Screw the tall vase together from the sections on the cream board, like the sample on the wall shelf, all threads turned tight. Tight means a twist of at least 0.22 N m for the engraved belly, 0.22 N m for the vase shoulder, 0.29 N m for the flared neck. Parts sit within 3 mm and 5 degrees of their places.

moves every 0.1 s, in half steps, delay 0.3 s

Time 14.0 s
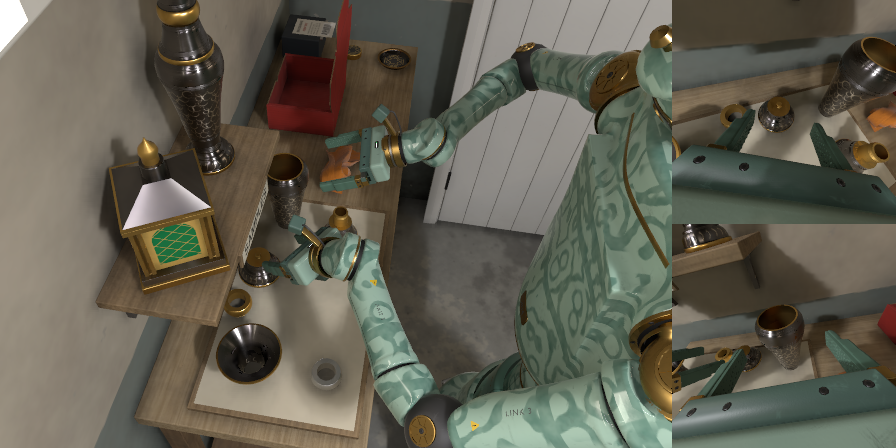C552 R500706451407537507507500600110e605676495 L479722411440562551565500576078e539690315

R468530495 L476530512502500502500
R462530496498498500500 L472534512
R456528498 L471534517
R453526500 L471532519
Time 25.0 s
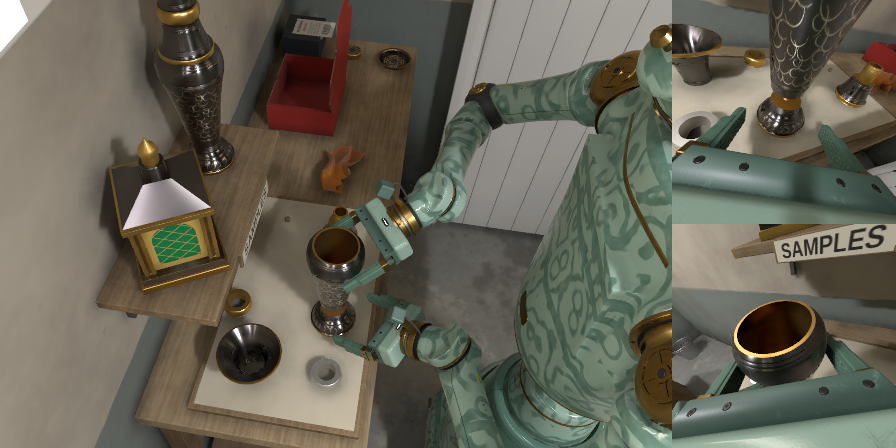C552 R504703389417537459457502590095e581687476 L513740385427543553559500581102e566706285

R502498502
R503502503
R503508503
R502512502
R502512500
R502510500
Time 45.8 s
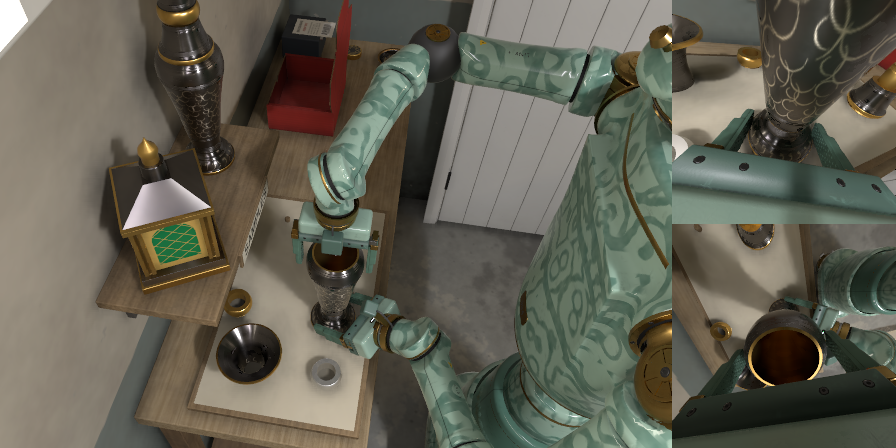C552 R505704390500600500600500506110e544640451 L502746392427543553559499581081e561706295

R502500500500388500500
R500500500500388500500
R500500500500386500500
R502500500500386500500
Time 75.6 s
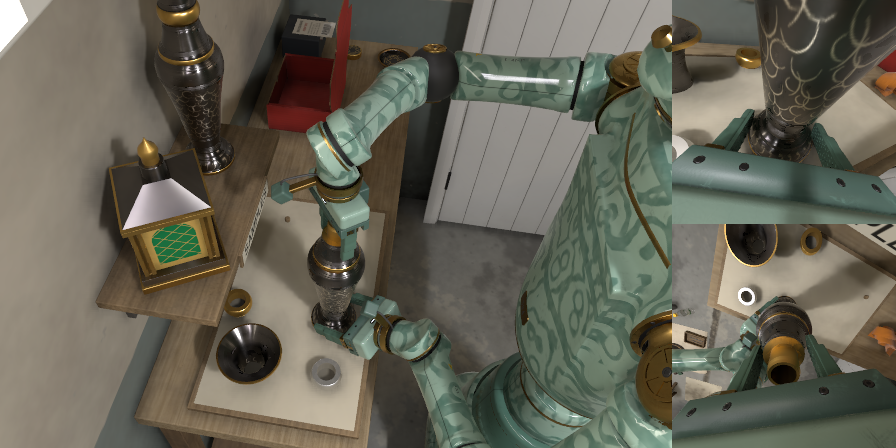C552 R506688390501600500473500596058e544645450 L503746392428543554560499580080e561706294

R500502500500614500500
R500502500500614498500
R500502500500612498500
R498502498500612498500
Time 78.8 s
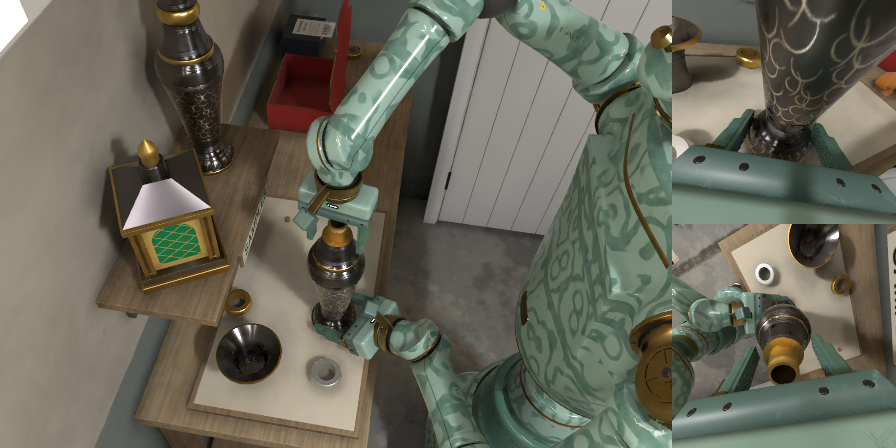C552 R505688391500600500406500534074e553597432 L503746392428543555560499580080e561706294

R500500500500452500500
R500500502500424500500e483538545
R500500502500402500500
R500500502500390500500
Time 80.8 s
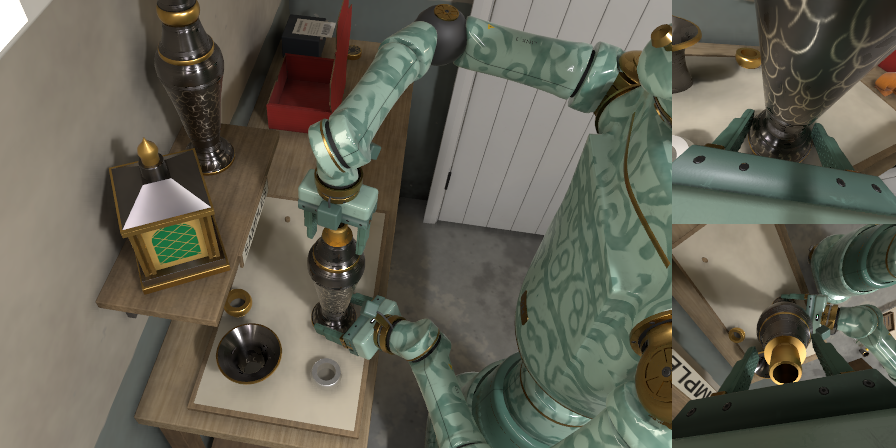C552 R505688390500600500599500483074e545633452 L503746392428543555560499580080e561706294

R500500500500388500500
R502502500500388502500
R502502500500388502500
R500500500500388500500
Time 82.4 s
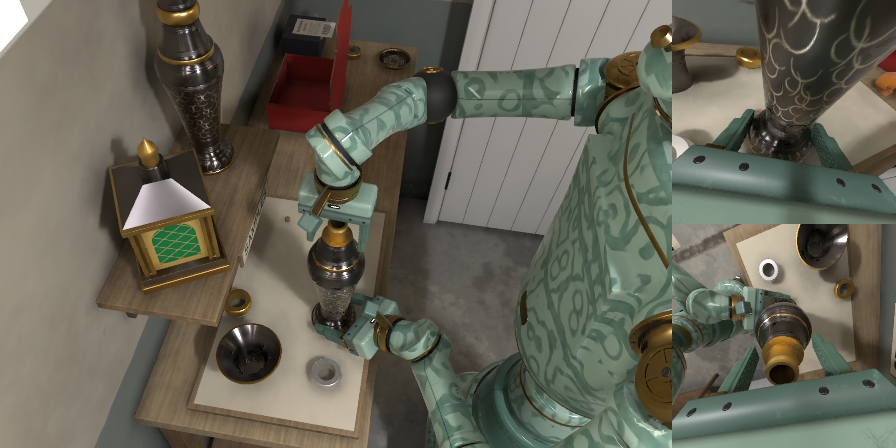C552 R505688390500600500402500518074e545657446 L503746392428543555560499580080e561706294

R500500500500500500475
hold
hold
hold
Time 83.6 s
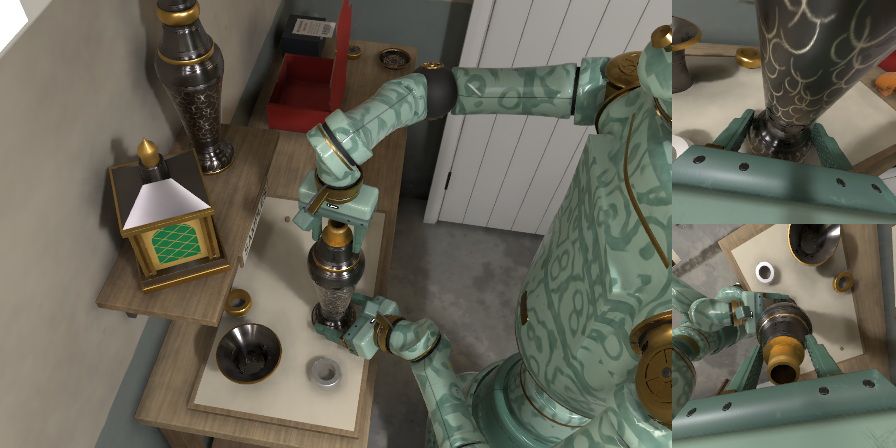C552 R506688390500600500415501552058e545652448 L503746392428543555560499580080e561706294

R498502500502614500500
R498502500500612502500
R498502500500612502500
R498502500500614500500
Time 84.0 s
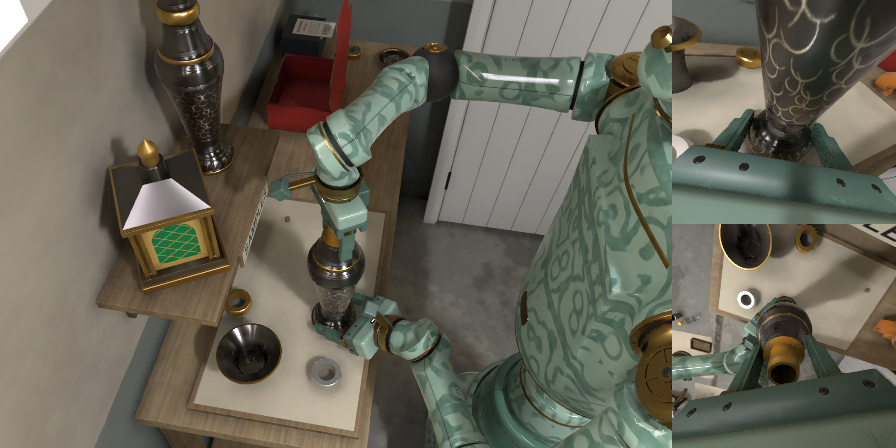C552 R506688390501600500471501596058e544646450 L503746392428543555560499580080e561706294

R498500500500614500500
R498500500500612500500
R498500500500612500500
R498500500500612500500
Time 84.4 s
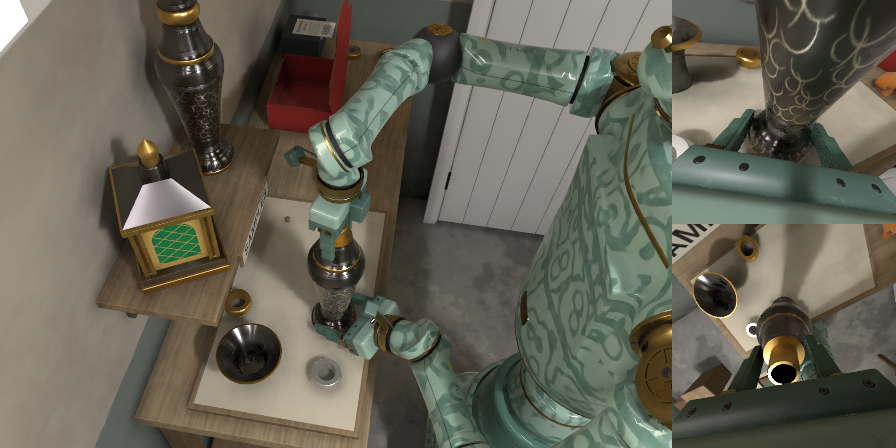C552 R506688390500600500551500586058e544638452 L503746392428543555560499580080e561706294

R498500498500612500500
R498500498500612500500
R498500498500614500500
R498500498500614500500
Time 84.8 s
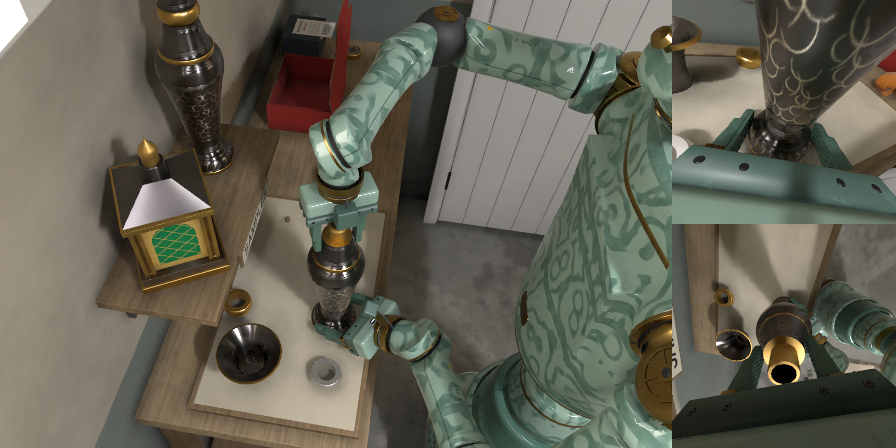C552 R506688391500600500599500511058e545628451 L503746392428543555560499580080e561706294

R498500498500612500500
R500500498500612500500
R500500498498612500500
R500500498498612500500
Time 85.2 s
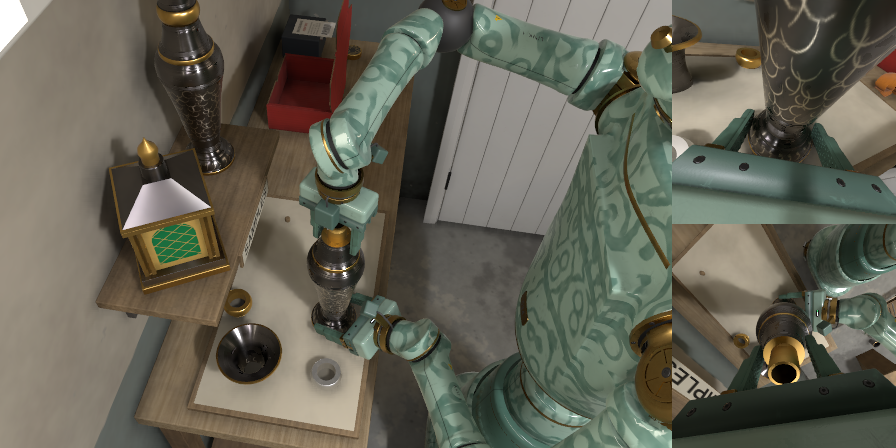C552 R506688390500600500581500442058e546623450 L503746392428543555560499580080e561706294

R498500498500612500500
R498500498500612498500
R498500498498614500500e506470480
R498500498498612500500e504482489
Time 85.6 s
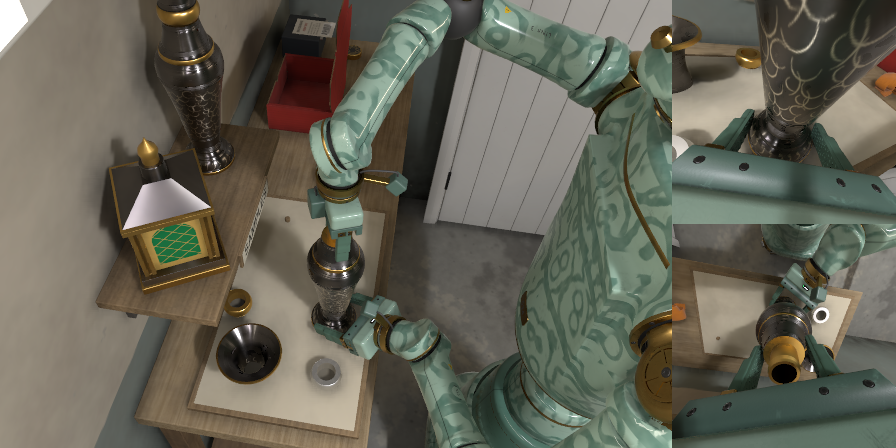C552 R506689391500600500503500400058e547613446 L503746392428543555560499580080e561706294

R500500498500612500500e501494494
R500500498500610500500
R500500498500606500500
R498500498500598500500
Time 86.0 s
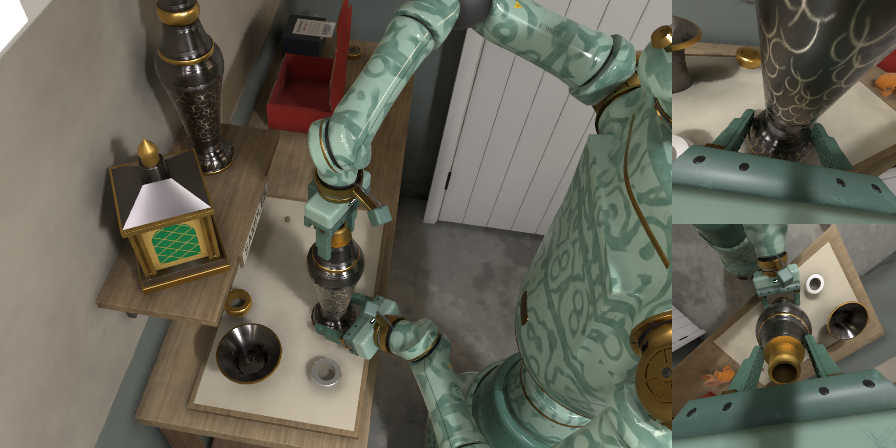C552 R506689391501600500436500424057e548609444 L503746392428543555560499580080e561706294

R498504498500592500500
R499506496498576500500e511470467
R499508496498562500500e518460451
R498508500500536500500e513470458
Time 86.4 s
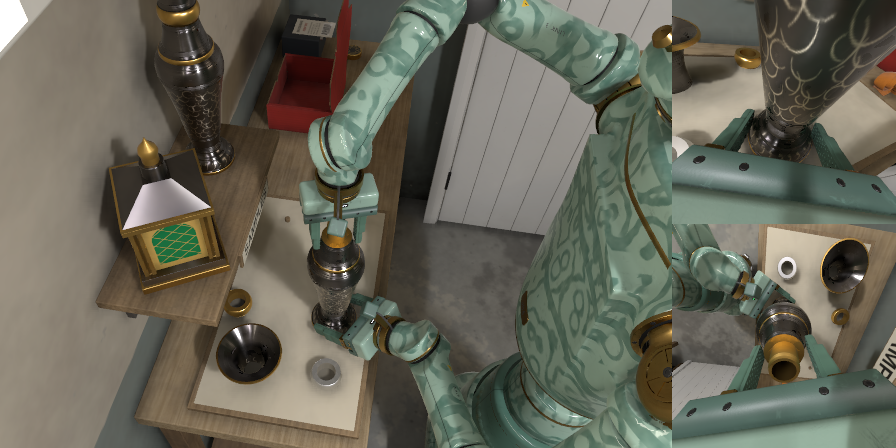C552 R506688391501600500400501497056e550603439 L503746392428543555560499580080e560706294

hold
R498508502500502500500
hold
R498508500500500500518 L498502498498498498522
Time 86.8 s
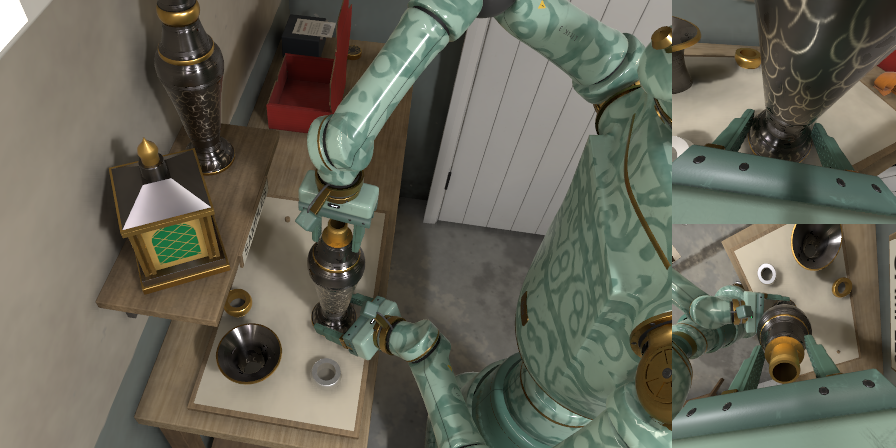C552 R506688390500600500406500533056e553597432 L503746392428542555561499580080e560706294

hold
L498500500500500500500
L500498500
R504496499500498500500 L502498498
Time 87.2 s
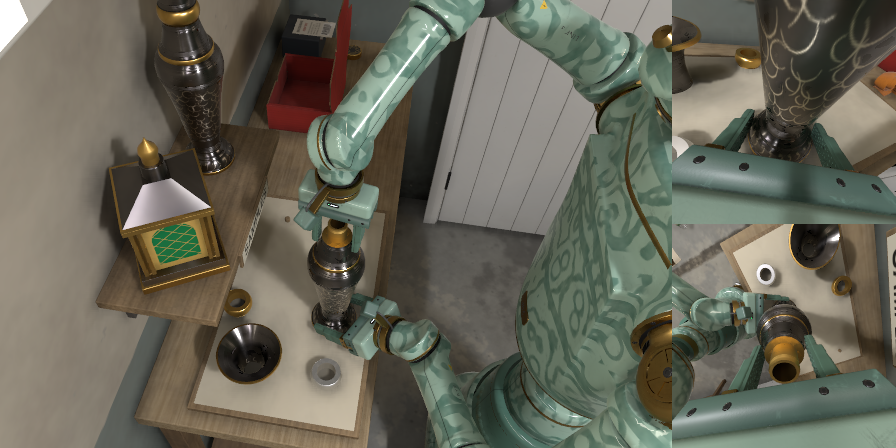C552 R505689390501600499406501533074e552597432 L503746392428543555560499580102e560706294

R502492500500490500500e498504511 L505494495
R500486502500478502500e497508523 L508490492
R499478506501460504500 L519480483500502500500
R497472515501442506500 L524468472500506500492
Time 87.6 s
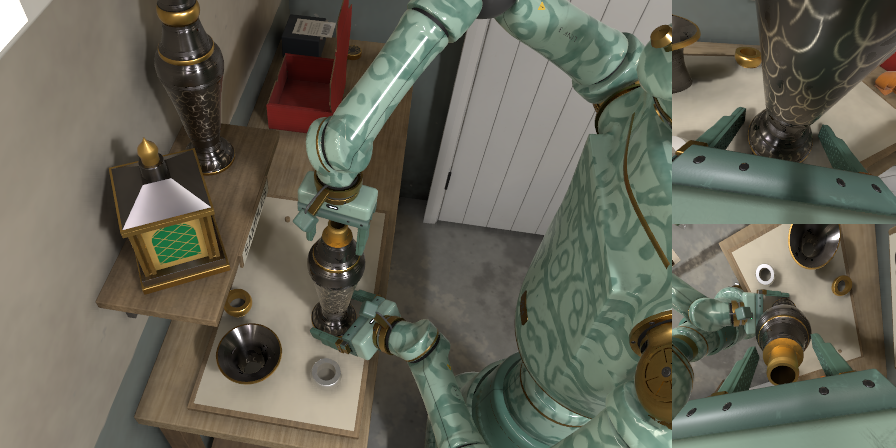C552 R506688390501600499405501532074e552598433 L503746392428543555561499580102e561706293

R490474529502422510500 L524462450500512500500
R486486546505410513504e501528578 L513462431500520502484
R480508564506404517500e501548596 L495468413500524502500
R476530577508402519500 L473478399502526500496
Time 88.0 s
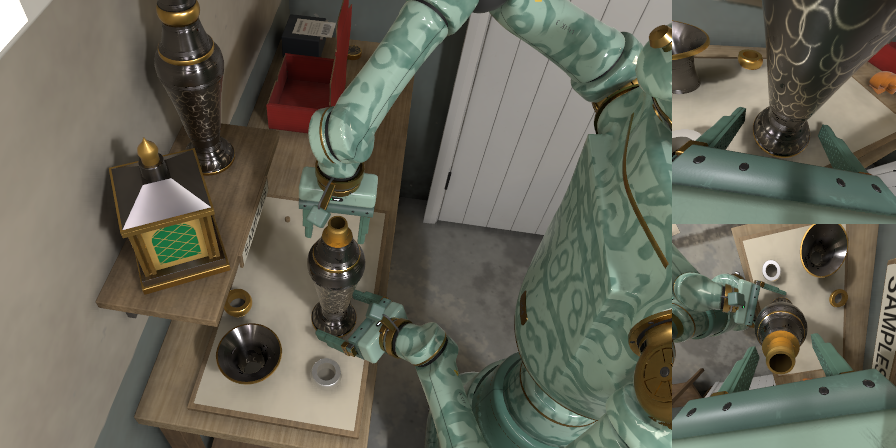C552 R505684393497600500400497499074e553599441 L507741387430543557563499578094e561703284

R477546579513402520500 L450486398502524500500
R478558577515400519504 L432494400500524500500
R480564568517400521500 L415502413500524502500
R481566560519402522500 L404504429500524500500
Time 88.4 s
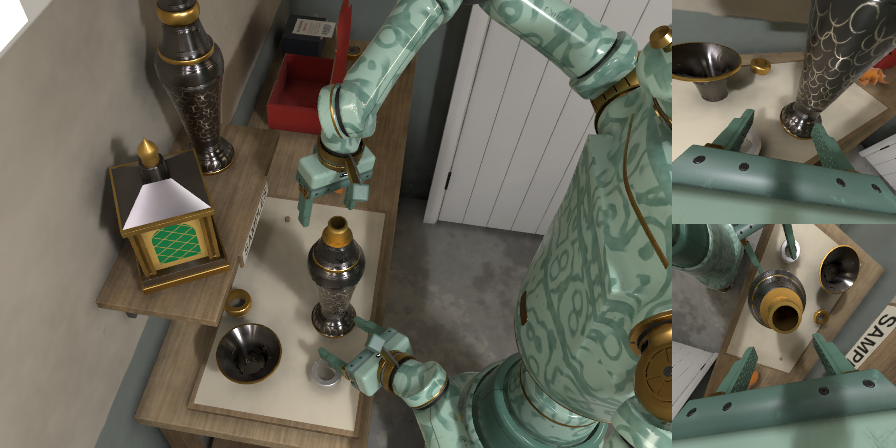C552 R501685404487599498421488440078e553607456 L505735371439542567574499568081e558692267

R484566547522402524500 L407504449500522500500
R486562536524404523500e517560539 L420502471500520500500
R487560525526404525500e515552529 L440502487502516500500
R486556520528404526500e514550524 L460500497500512500500
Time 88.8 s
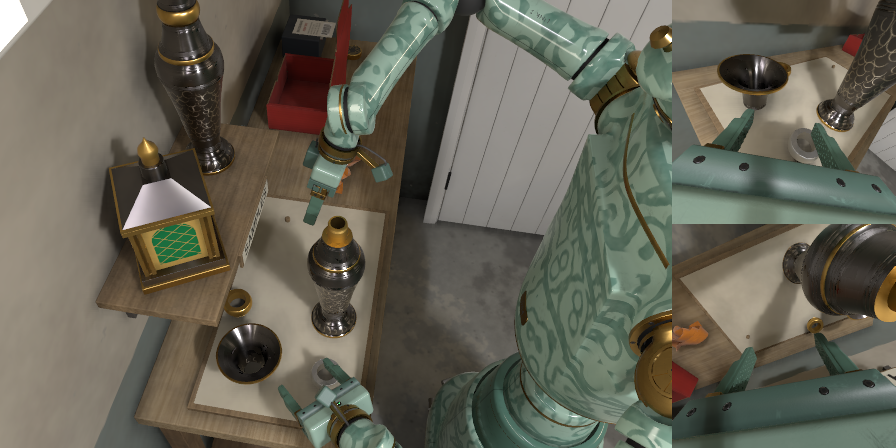C552 R496700420473596494492492401082e558625475 L486735351453542577585500552081e551677260

R486554511530406526500e512546518 L482500500
R483550506531406528500e506540509 L494500501
R480546500533406529500
R475544497535408529500
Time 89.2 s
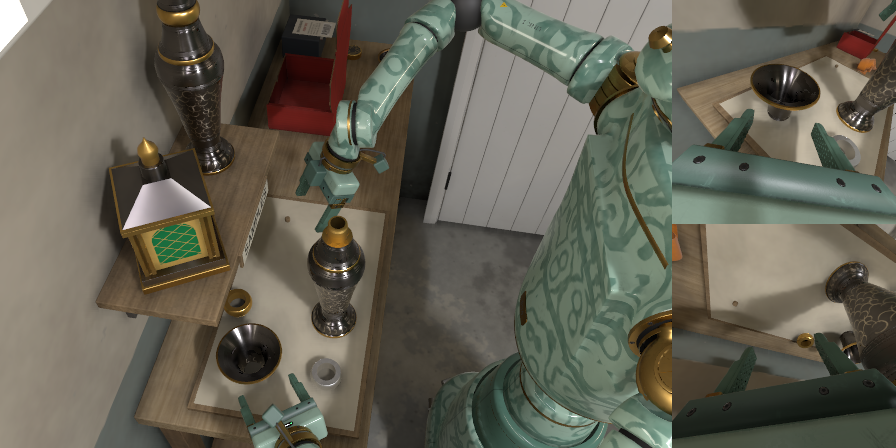C552 R493713424461592488558514420082e561636480 L474735349461542582591500542081e545676265

R470540492538408530500
R465536489540410532500
R462532486542410534500e477510470
R461530482542412534500
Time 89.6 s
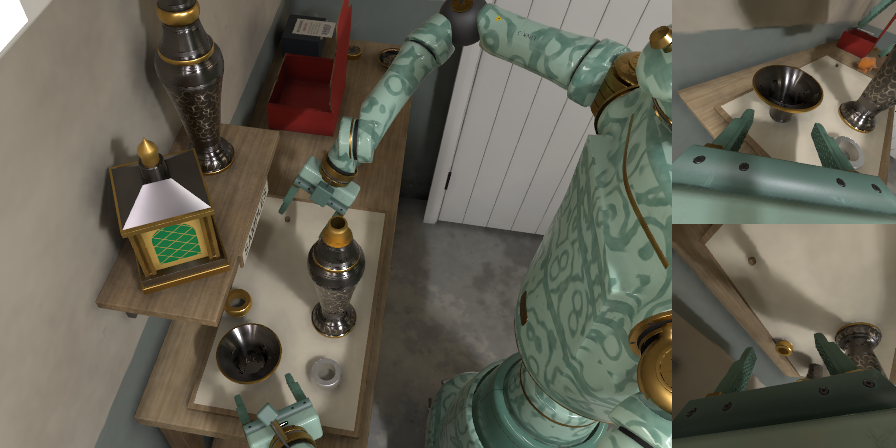C552 R489722424454587481587540471082e561642480 L474736349461542582590500543081e545676265

R456524477545412535500
R457524475547412537500e474518459
R458520470547414537500e481532463
R461520464550414538500e486542464
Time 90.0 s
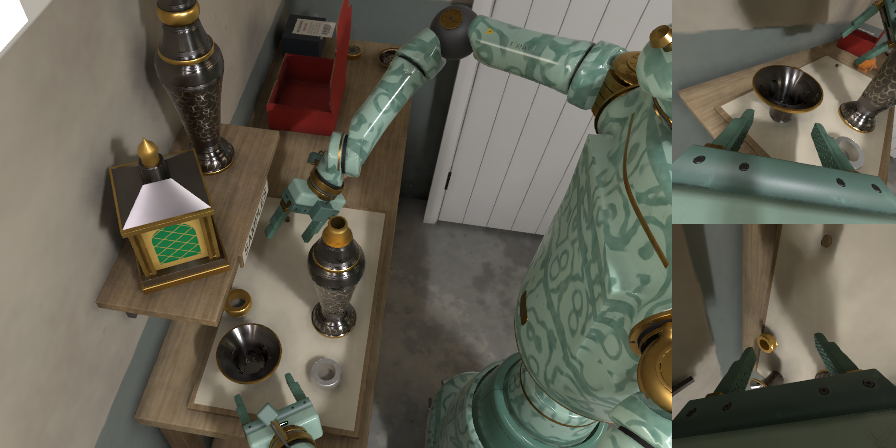C552 R480730421448581473565558549082e555645472 L474736349461542582590500543081e545676265

R463518455550416540500e485540460
R468516450548418538500e487540460
R476512450545426535500
R482510455538436532500
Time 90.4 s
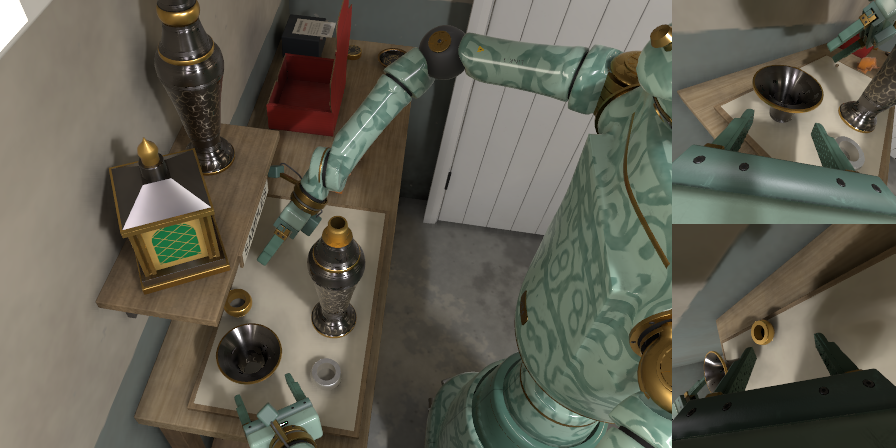C552 R471735414446577467504542591082e551652463 L474736349461542582590500543081e545676265

R488506466526454525500
R494504475518470516500
R497502488510486508500
hold
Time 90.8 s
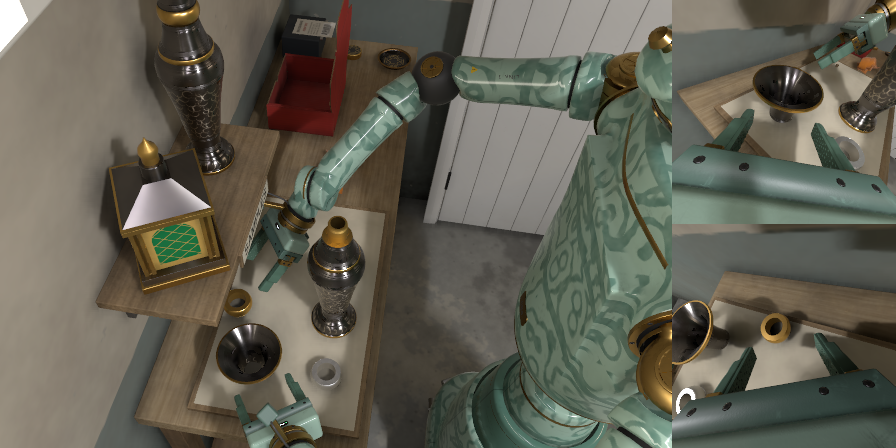C552 R466738404445574461451509587082e549659456 L474736349461542582590500543081e545676265

hold
hold
hold
R497502497 L499500504
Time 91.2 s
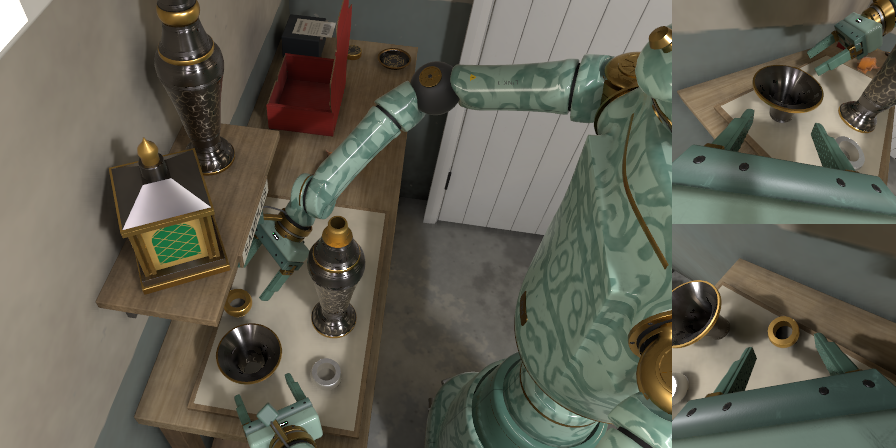C552 R465738402445574461443501582082e549659455 L474736349461542582590500543081e545676265

R494506491 L494504510
R492512490500500502500e510540488 L490508519
R493510495e513542495 L489510523
L492506518
L497502507
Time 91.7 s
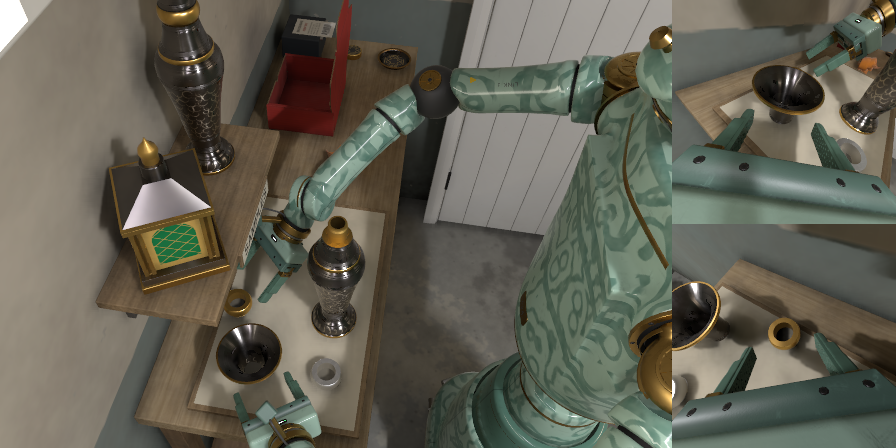C552 R464739400445573461443501582082e549663453 L473737351461542582590500543081e544677267

hold
hold
R502500500
hold
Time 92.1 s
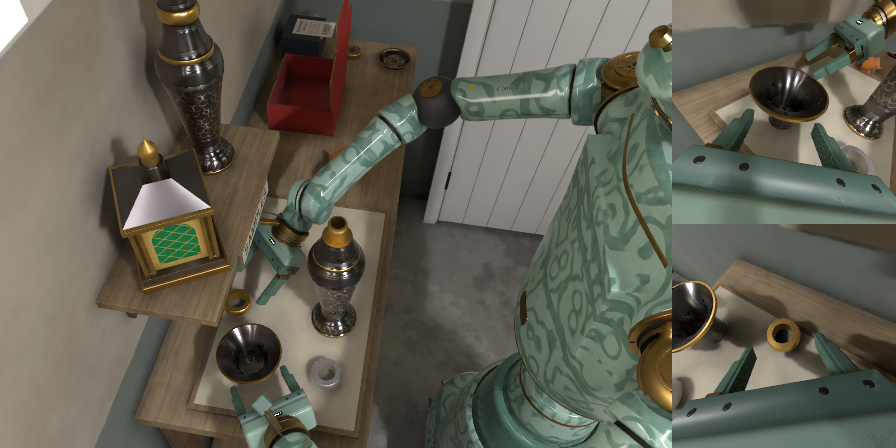C552 R464740400444573461443501582082e550666453 L472738353461542582590500543081e543678270

R500502498 L500500502
R497504497497502503500 L497502507
R492510492494506508500 L493506516
R485516489492510512500 L489510523
R480522486491510516500 L488514529
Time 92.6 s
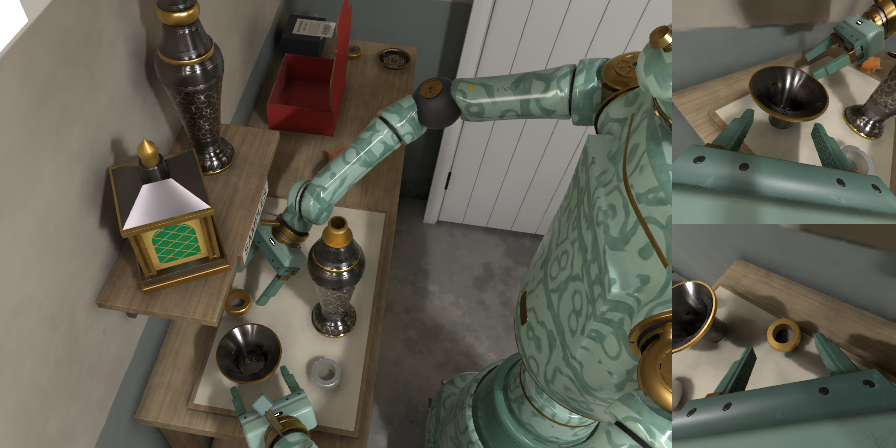C552 R463741400444573460443501582082e550666453 L471738354461542582590500543081e542679271

R478524484491510516500 L485516532
R482524484492510512500e502530456 L487516532
R485520487494506508500e494510454 L490512527
R488512490497504507500e488496458 L492508518
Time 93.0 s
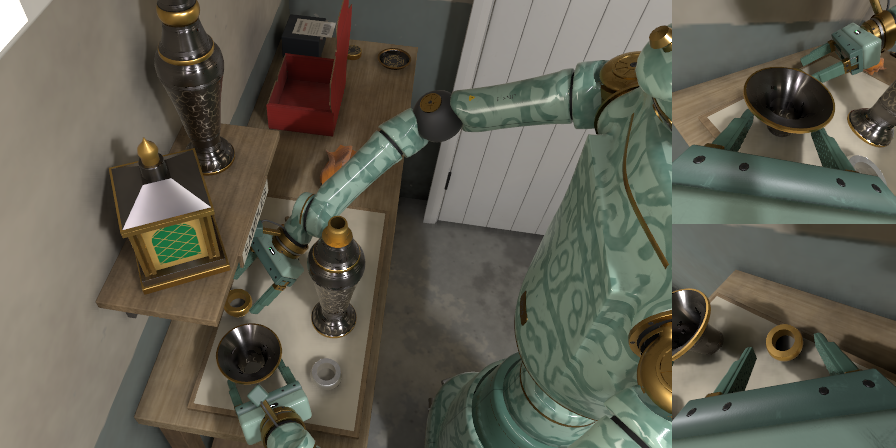C552 R460744397435565460448501586082e551670449 L469740359462542582591500543081e541680275

R487504497e488486464 L494506512
R493500497500500502460e488486474 L497502505500500500460
R496498501500500500460e493492487 L501500504502500500460
R500500502500500500460e498498498 L500498500500500500460
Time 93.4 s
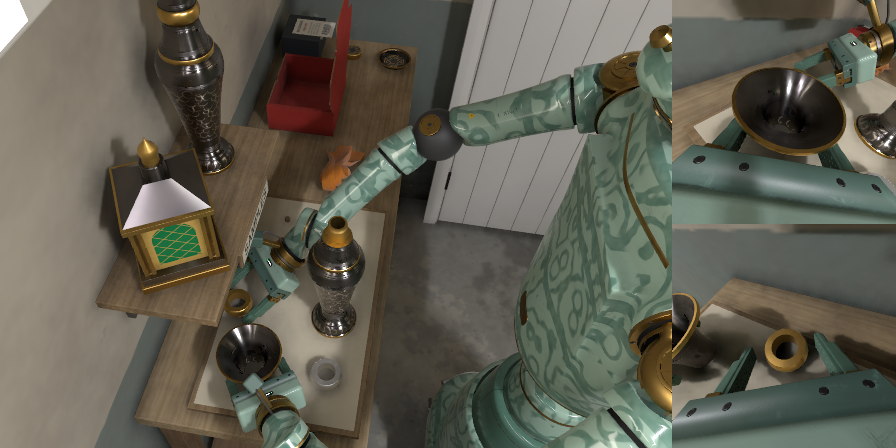C552 R457748395430560461452501588082e549673438 L466743364461542582590500543081e539683283

R500500502500500500490 L500498500500500500490
R500500502500500500490 L500498500500500500490
R500500502500500500490 L500498500500500500490
hold
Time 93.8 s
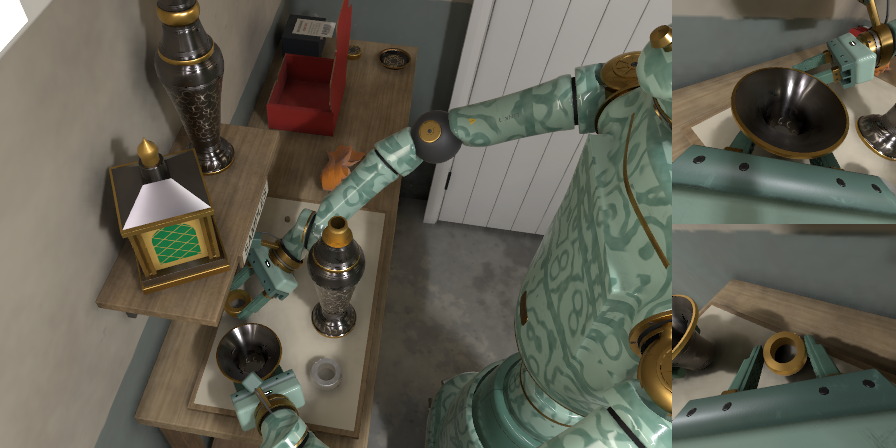C552 R456748395430560461452501587056e548671437 L466743365462542582591499542056e539683284

hold
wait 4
R502498500 L502496500
R504494501 L502490500
R507484505500500498500 L504474499500498500500
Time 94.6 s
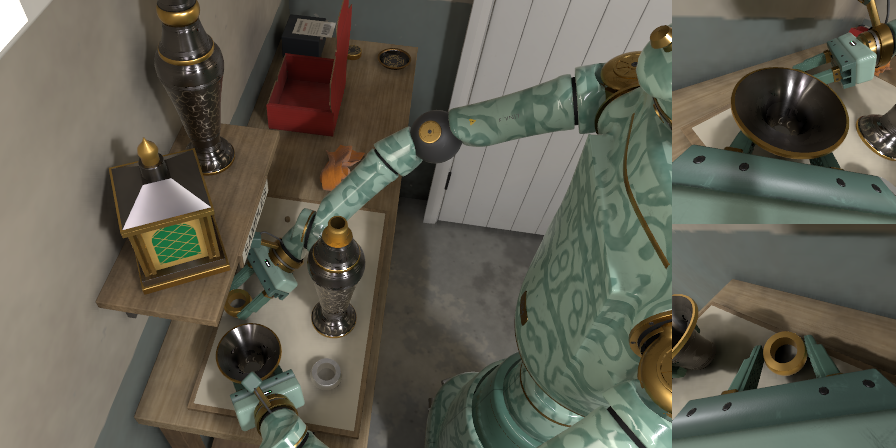C552 R456748395430560461452501587056e548671437 L466743365462542582591499542056e539683284

R513474513e515506558 L510458500
R527464527500498500500 L522436497502496502500
R539454545500496502500 L534418494502494502500
R554446558 L549400491500490500500
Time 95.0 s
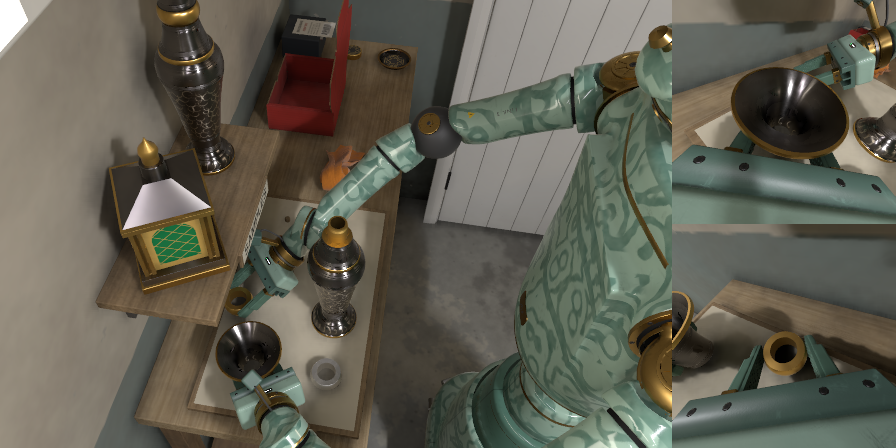C552 R458746396431561461451502587056e550672444 L467739364461542582590499544056e538680280

R566440565 L561394488500490500500
R571430560 L571394486500490500500
R569424550 L573396486502492500500
R564414537498500498500e554464578 L575394485502490500500
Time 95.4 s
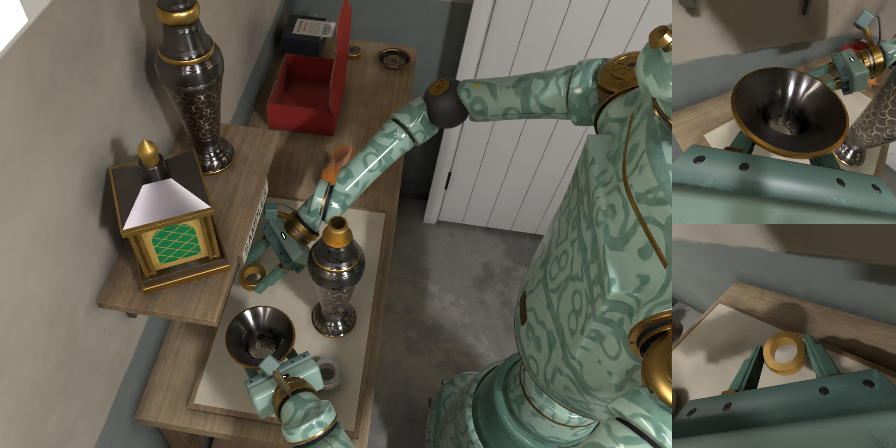C552 R466736405431560460450500587056e557672461 L475722363456542579587500549056e538670269

R559406526498502498500e549468563 L575398485500490500500
R554400514500504500500 L567408489500492500500
R551394507500504500500 L556422492500494500500
R548392502500504498500 L539442493500496500500
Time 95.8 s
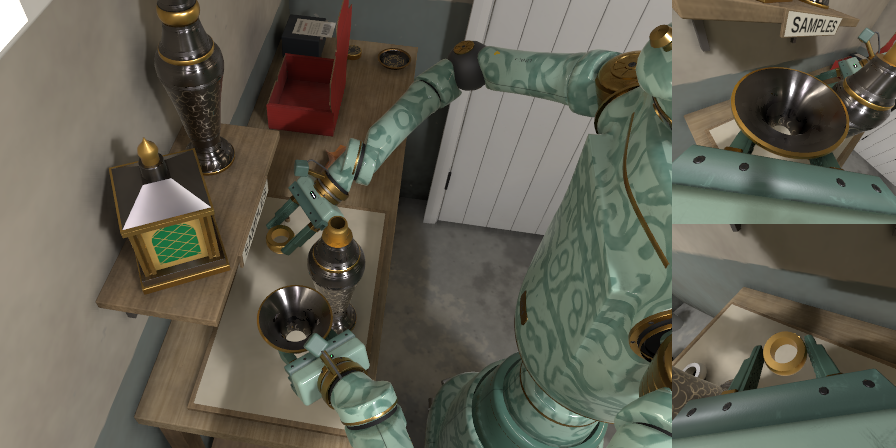C552 R479719416430560460451501587056e569666481 L490700360450541576583499555056e540650257

R545392500499504496500 L525462494500498500500
R545392500500504498500 L512480497
R543394501500504498500 L504492501
R541404499500504498500
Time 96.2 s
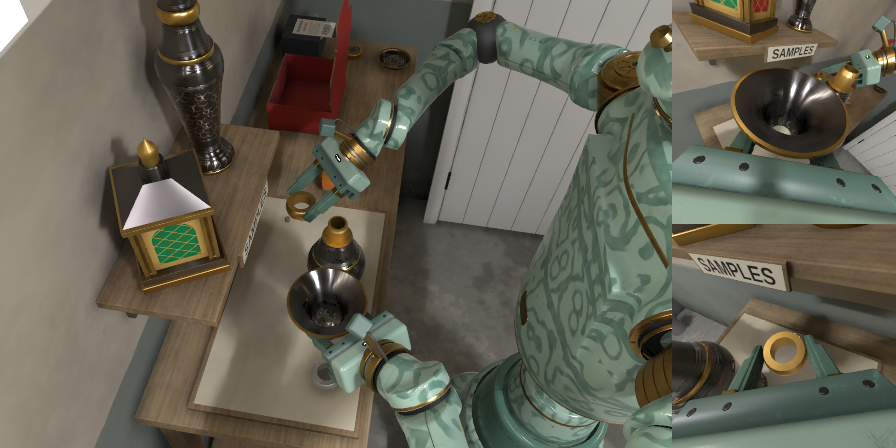C552 R491694418429560463455500589056e578654492 L502686357447541574581499559056e546638250

R534418496500504498500
R524442499
R516464498
R508482498498500498500
